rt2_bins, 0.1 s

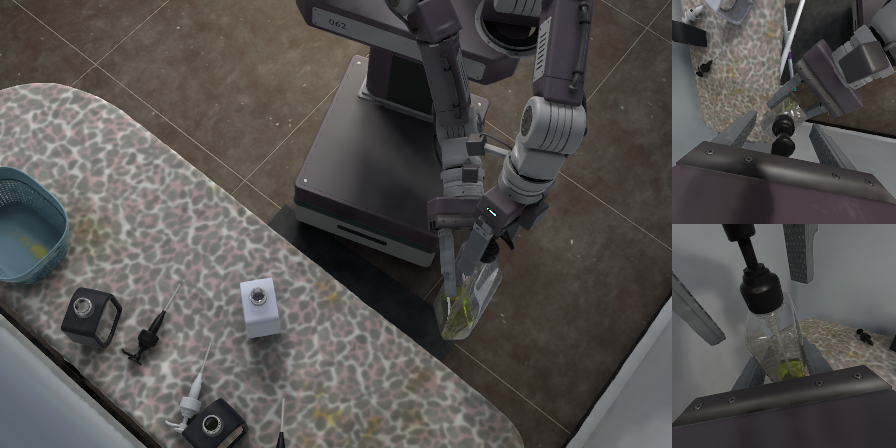R 557 266 875, 88 39 -27, 44 -88 18, 51. L 523 268 966, 30 -4 -95, -85 44 -29, 87. Camera 1037 195 2107, -38 -12 -92, -36 93 2

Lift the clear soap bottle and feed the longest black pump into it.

0 128 128 128 128 128 128 148 128 128 128 127 128 129 146
